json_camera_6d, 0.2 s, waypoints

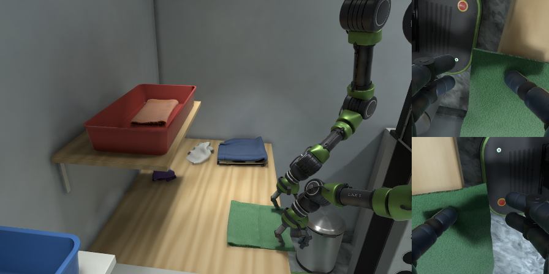R 343 305 1191, 4 90 43, 98 4 -17, 48, tips 0 -33 145, 12 33 147, -12 33 147. L 315 388 1015, 4 91 42, -100 2 5, 49, tips 0 33 145, 12 -33 146, -12 -33 146. Base. Camera 806, 0 -90 -43
{"right": {"position": [0.343, 0.305, 1.191], "rotation": [0.169, -0.426, 0.889, 0.985, 0.035, -0.171], "gripper": 0.048, "thumb": [0.000, -0.033, 0.145], "index": [0.012, 0.033, 0.147], "middle": [-0.012, 0.033, 0.147]}, "left": {"position": [0.315, 0.388, 1.015], "rotation": [-0.039, 0.418, -0.908, -0.998, 0.021, 0.052], "gripper": 0.049, "thumb": [0.000, 0.033, 0.145], "index": [0.012, -0.033, 0.146], "middle": [-0.012, -0.033, 0.146]}, "base": [0.000, 0.000, 0.000]}

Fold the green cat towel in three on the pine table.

{"right": {"position": [0.348, 0.306, 1.191], "rotation": [0.170, -0.426, 0.888, 0.984, 0.026, -0.176], "gripper": 0.048, "thumb": [0.000, -0.032, 0.145], "index": [0.012, 0.033, 0.147], "middle": [-0.012, 0.033, 0.147]}, "left": {"position": [0.320, 0.390, 1.015], "rotation": [-0.039, 0.418, -0.907, -0.998, 0.027, 0.056], "gripper": 0.049, "thumb": [0.000, 0.033, 0.146], "index": [0.012, -0.033, 0.146], "middle": [-0.012, -0.033, 0.146]}, "base": [0.000, 0.000, 0.000]}
